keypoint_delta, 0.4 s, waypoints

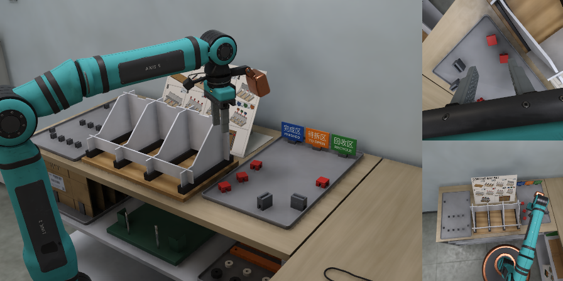R -4 605 1333, 0 100 0, -40 0 91, 48. Base. Camera 827, -2 44 90, 100 5 0

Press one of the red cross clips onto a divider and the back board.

R503647498 B500500500
